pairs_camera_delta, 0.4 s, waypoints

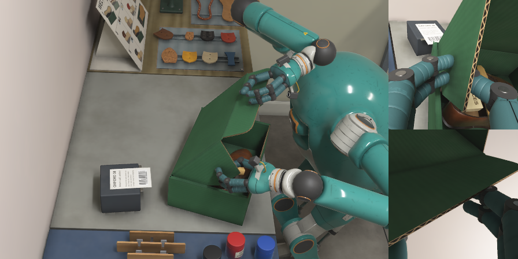R 142 -93 1449, -86 48 -19, 41 41 -82, 23, tips 0 -20 145, 12 20 147, -12 19 147. L 75 109 1455, -83 -11 55, 44 -73 52, 0, tips 0 6 145, 12 -6 146, -12 -10 146. Base. Camera 1231, 5 -74 -67

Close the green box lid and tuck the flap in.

R: position x=+9 y=+24 z=+13 rotation rx=+1.1 ry=+5.2 rz=-5.7 grip=+1 thumb thumb_x=+0 thumb_y=+0 thumb_z=+0 index index_x=+0 index_y=+0 index_z=+0 middle middle_x=+0 middle_y=-1 middle_z=-1 | L: position x=+0 y=-3 z=-3 rotation rx=+0.3 ry=-0.4 rz=+0.5 grip=+1 thumb thumb_x=+0 thumb_y=-24 thumb_z=-16 index index_x=+0 index_y=+19 index_z=-10 middle middle_x=+0 middle_y=+14 middle_z=-5 | base forward=+0 left=+0 turn_left=+0.0
